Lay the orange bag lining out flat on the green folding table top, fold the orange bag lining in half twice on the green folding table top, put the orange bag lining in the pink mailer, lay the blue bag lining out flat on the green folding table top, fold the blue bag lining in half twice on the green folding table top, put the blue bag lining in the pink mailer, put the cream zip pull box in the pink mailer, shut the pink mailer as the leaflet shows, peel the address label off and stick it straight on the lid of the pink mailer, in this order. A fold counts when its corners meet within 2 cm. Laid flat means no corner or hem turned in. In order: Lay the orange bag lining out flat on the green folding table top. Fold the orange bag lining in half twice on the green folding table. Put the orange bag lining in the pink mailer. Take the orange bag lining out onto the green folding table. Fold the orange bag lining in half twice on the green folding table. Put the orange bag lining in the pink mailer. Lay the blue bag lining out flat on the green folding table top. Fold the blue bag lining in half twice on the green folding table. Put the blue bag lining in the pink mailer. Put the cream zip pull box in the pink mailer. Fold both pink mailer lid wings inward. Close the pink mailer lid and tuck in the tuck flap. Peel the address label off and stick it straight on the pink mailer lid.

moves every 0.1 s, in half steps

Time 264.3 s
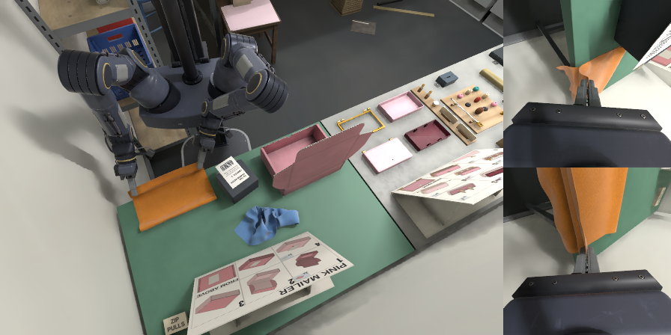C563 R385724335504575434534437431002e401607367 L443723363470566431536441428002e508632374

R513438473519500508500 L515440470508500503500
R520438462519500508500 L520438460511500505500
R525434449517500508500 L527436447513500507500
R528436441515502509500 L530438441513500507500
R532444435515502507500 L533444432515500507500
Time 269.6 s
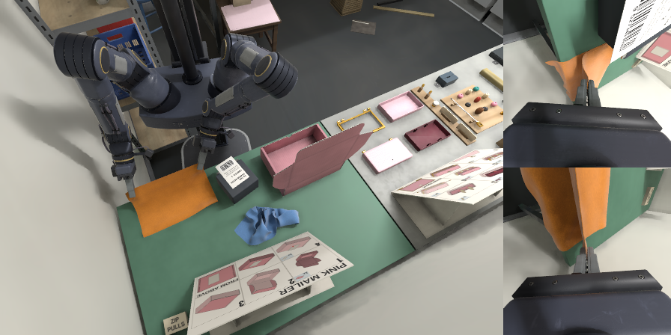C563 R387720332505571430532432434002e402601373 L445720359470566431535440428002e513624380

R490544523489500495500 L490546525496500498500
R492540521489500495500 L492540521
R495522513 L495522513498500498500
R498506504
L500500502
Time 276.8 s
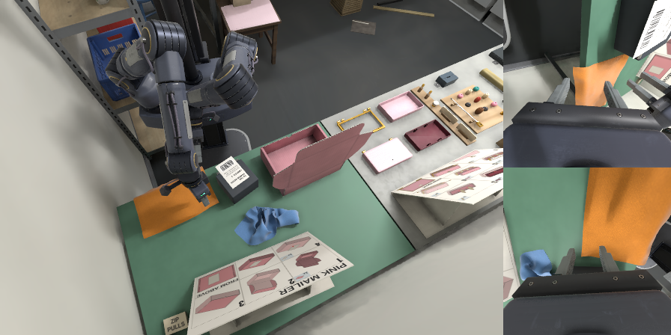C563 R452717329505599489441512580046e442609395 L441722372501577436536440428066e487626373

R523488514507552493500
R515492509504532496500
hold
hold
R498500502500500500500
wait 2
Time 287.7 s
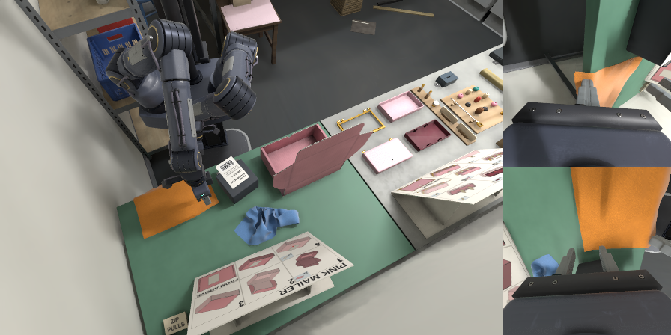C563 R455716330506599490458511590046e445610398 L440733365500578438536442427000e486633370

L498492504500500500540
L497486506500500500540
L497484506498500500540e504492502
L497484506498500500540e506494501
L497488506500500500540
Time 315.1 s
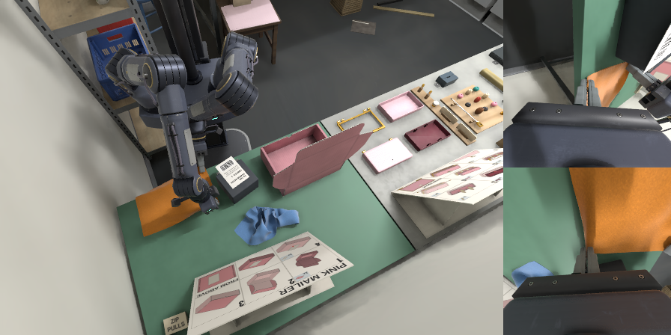C563 R462732329520598509458500591002e441621380 L445732363504577436535439429002e487630371

R494486501494488501500 L494486501501514486500
R488474499488474501500 L490474499501528472500
R486466501486468501500 L488466497503536466500
R486466501486466503500 L487466495504538463500e484450524
R486466499486466503500 L489466495505538465500
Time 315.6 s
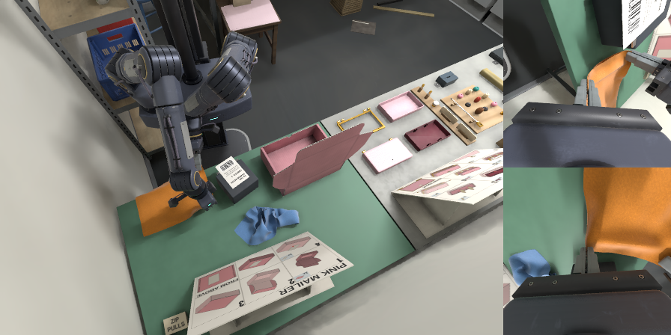C563 R459727329518598504441507580002e439615383 L443726362506577437504436423002e483621375

R486466497484464502500 L487464495504540463500
R481466496484462502500 L483464496504538463500
R477464494484460504500 L479464492504540463500
R473466493484458506500e485476512 L475466490505538465500
R469466491485452508500 L473468489506538463500
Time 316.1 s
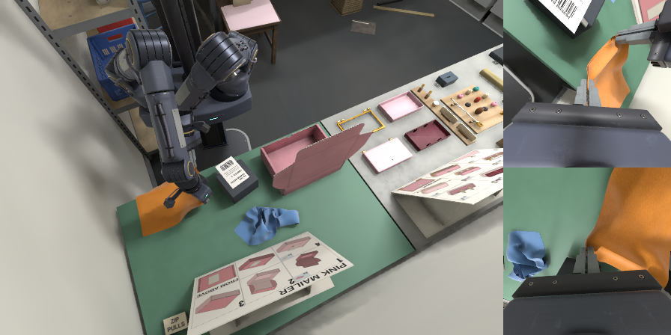C563 R454718328515599497417514554002e434607387 L438717359509577437458446428002e478610383

R465468489485450508500 L467466487506538463500
R460468486485450510500 L465468487507536465500
R458470484485450510500 L462470486507536467500
R458472484485448510500 L462472486507536467500
R456476482485448512500 L460476484507534467500
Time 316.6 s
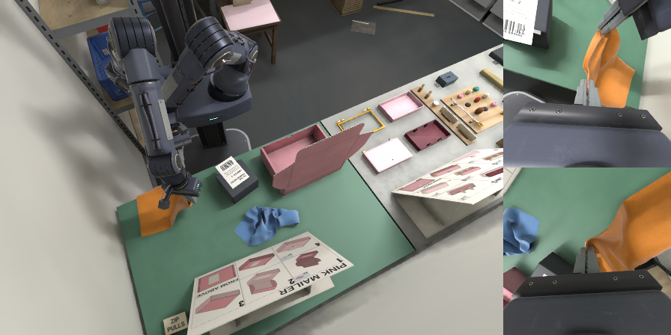C563 R444711324511599489401512510002e426600388 L430710355513577437423468445002e472605388

R452480481487448513500 L456480482507534467500e476506500
R450486479487450513500 L452488483509532467500e473514495
R445492477489450513500 L450492481509532469500e469518493
R443494476489448515500 L448494481509532469500
R443496476492448517500 L446496481509532469500
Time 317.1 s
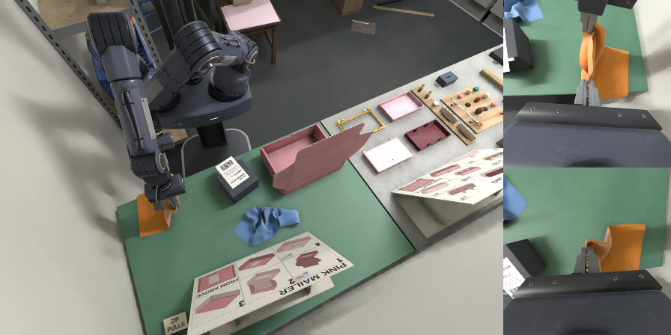C563 R431708319505598483407499465002e417597385 L417706349517577438405496469002e464608388

R445500475492448517500 L448500481509532469500
R447502475492450517500 L450504481511532469500
R447508475494448519500 L450510483513534469500
R451516475496450519500 L450516487513536469500
R453522475496450519500e485516471 L455522488513540467500
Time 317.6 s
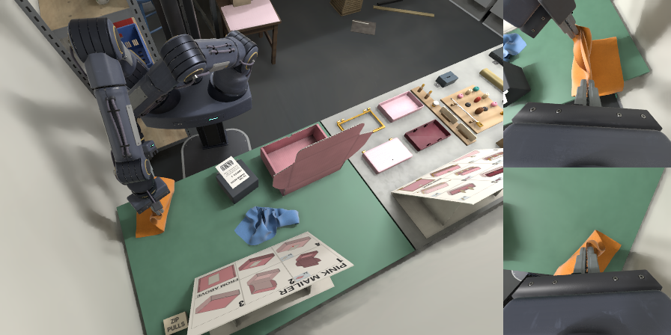C563 R417710313498598480433484428002e409597380 L404708343521577440403526499002e454615386

R455524474498450518500 L455526488515540464500
R459526474498448520500 L457528490515540464500
R463528476498450518500 L459530492515538466500
R466530477500450520500 L463532494515540466500
R470530479502452518500 L467532495515540468500
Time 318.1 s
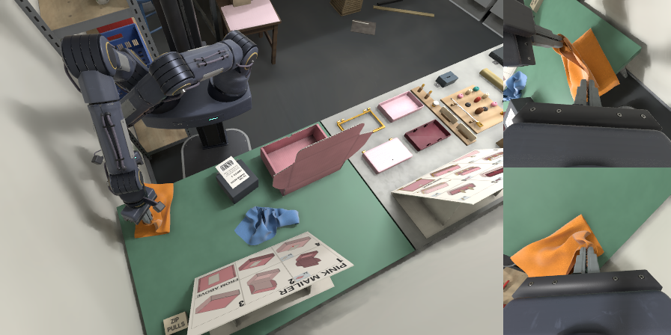C563 R406717308491597479474477406002e405602373 L394715339525577442422552535003e443626385

R476532480504452518500 L472534497515540468500
R478534482504450518500 L474536499517540466500
R480534482502452518500 L474536501517540468500
R484530483502456516500 L478532502515536470500
R493518487499470510500 L484522506510524483500
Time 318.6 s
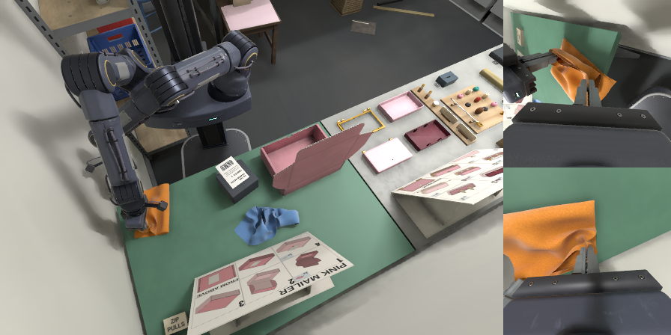C563 R399726305484597479516482403002e403608366 L387724336528577443455563564003e436637385

L493508511505510493500
R507496489496496500500
hold
hold
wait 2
R503496494
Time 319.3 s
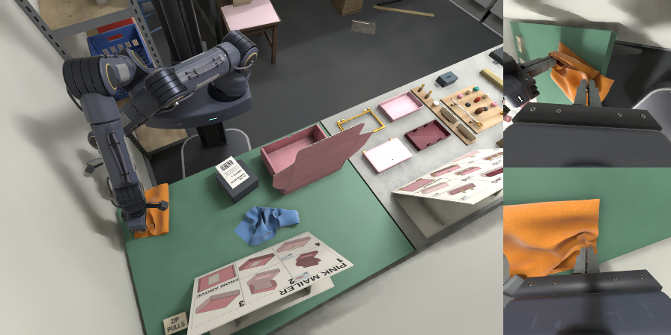C563 R399727304483596479520483404002e404609366 L387725336528577443460564566003e435638385

R492496501498502504500 L499504512504504500500
R479498510499508510500 L499508512506508495500
R473500513499512512500 L501510512
R471502511497514512500 L503510512504504498500
R469504507495516511500 L505508512
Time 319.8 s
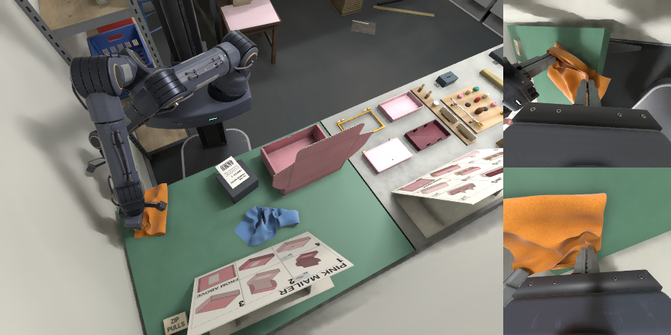C563 R393727307475595481514484402002e408610366 L386727337528578444464563569002e435639385

R472504505493516509500 L505508512
R482502504
R494498503498504502500 L503502506
hold
hold
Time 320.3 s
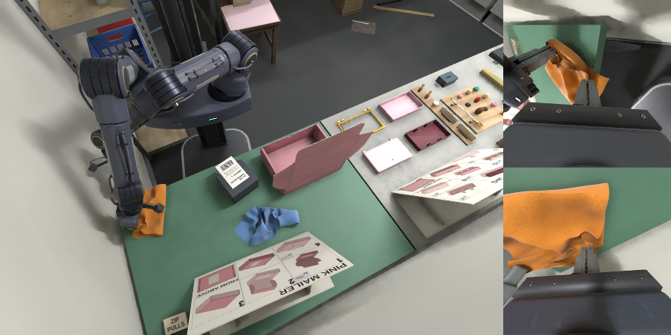C563 R389728307470593481507482402002e411611367 L387728338527578444464563569002e435639385

R502496500493516495500
R504494502489534487500
R504492504484544483500
R504492504484544483500e505496506
R504492504486546483500e505496506
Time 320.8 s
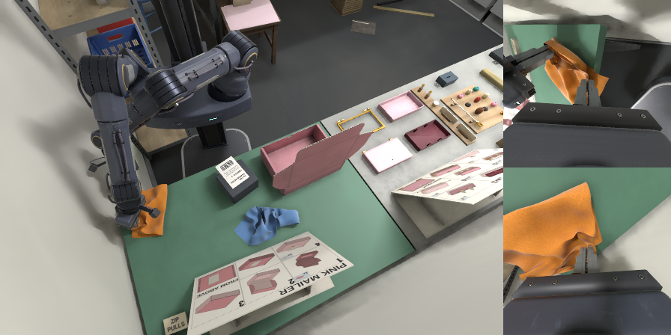C563 R390727307474594479478473406002e411610368 L387728339528578444464562570002e435639385

R504492502486546483500e500496504
R504494502486548483500e500496502
R504494504486546483500
R504496504488546483500
R504496502488548485500
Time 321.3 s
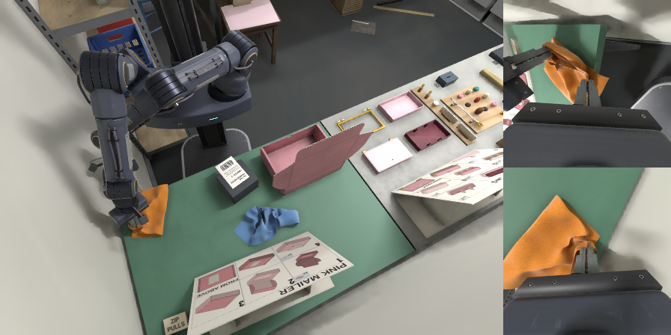C563 R391726307480595478438470427002e411609369 L387728339528578444464562570002e435639385

R504496500490548485500
R504496502491546487500
R502496502491548487500
R504498502491548487500
R502498500491548487500
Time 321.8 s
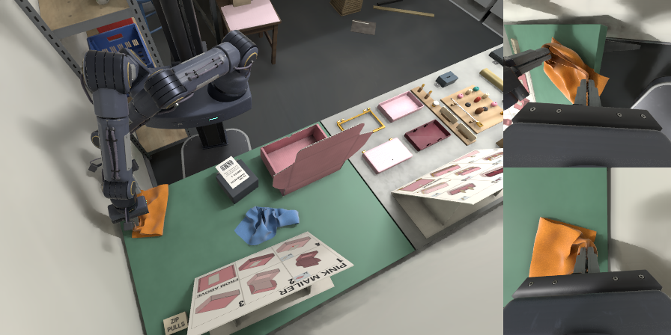C563 R391726307482596478411475463002e413609369 L387728338528578444464562570002e435639385

R504498500491548487500e516510500
R504498500491548487500
R504498500491544487500
R502498502495526492500
R500498502498508498500
